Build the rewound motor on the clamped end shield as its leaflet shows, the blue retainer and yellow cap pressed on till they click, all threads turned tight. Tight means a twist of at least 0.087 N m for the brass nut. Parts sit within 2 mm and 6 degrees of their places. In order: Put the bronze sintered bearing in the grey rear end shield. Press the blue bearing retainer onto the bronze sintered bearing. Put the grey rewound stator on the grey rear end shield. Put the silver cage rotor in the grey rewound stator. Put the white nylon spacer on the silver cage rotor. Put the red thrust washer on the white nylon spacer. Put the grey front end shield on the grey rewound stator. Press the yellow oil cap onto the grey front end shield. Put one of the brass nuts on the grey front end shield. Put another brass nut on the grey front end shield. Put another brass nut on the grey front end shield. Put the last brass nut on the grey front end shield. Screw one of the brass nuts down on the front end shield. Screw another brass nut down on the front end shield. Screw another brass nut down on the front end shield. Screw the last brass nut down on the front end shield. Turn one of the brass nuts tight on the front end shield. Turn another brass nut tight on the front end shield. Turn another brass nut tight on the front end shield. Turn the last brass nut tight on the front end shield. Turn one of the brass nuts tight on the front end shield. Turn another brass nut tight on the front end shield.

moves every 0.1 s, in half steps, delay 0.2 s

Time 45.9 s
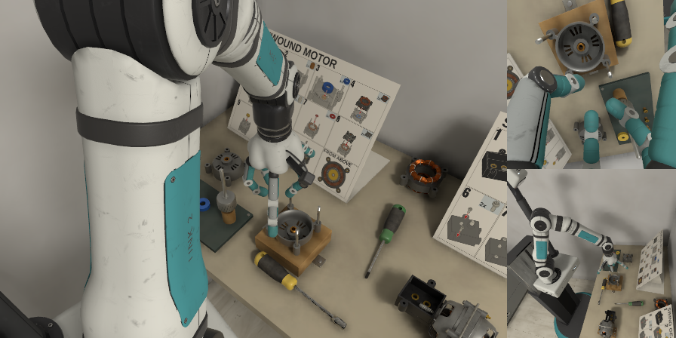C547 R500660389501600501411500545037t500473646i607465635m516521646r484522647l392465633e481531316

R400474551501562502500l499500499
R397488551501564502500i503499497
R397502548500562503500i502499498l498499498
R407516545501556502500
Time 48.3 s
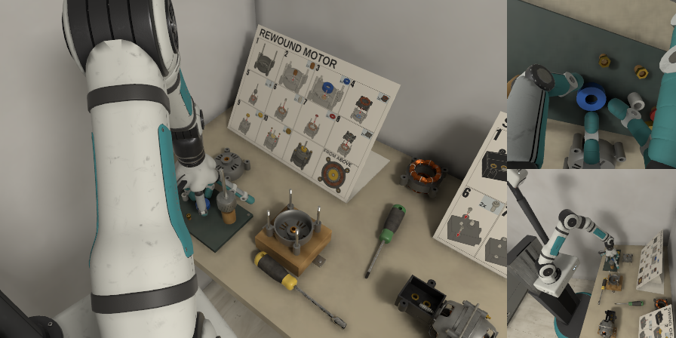C547 R458700411500600500479500598040t500472646i611464631m517523646r484523647l387463629e464555350

Rt500501500i502499498m499500500r501498500
Rt500504500m497497500r503496500
Rt500504500r503496500
Rt500504500m498497500r503496500
Rt500504500m498496500r503495500
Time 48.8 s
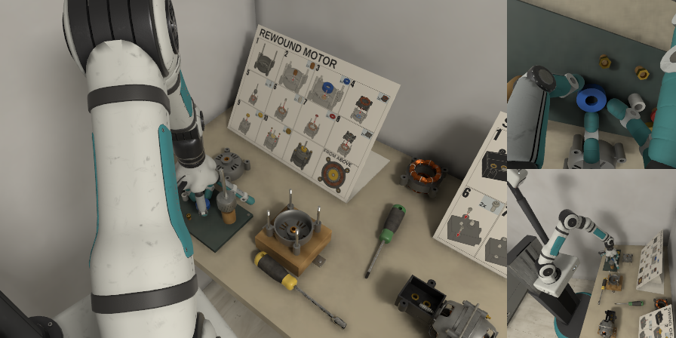C547 R458700411500600500479500598036t500474646i611464631m515521646r485521647l387463629e464555351

Rt500502500m498497500
Rt500499500m497496500r500500499
Rt500503499m499499499r502497498
Rt500507497i499500500m498498498r504495497l503501502
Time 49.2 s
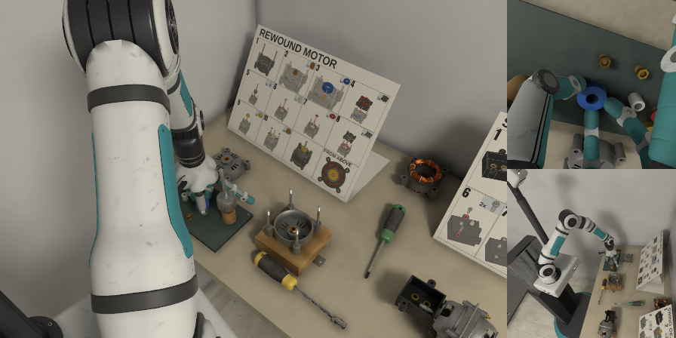C547 R458700412500600500479500598030t500476647i611464631m514518647r487518648l387463629e464555351

Ri496501503r503495498l506502505
Rt500505498i496501503m499498499r502496499l506502505
Ri499501501m498498499l506502505
Ri501500499l506502505
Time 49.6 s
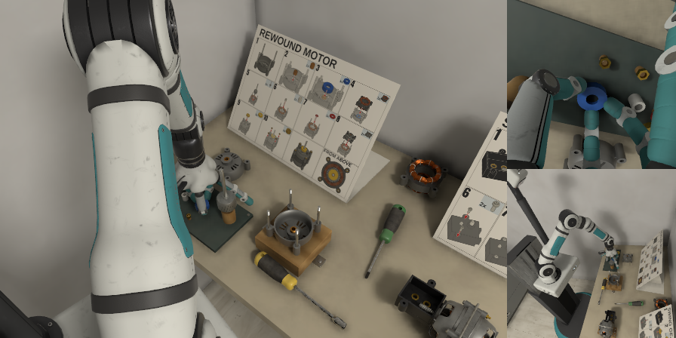C547 R458700411500600500479500598028t500477646i606466635m513518646r488517647l391464632e464555351

Rr502496498l506502505
Rl505502503
R502494499i502499498m498497499l502501501
R502470499l501501501
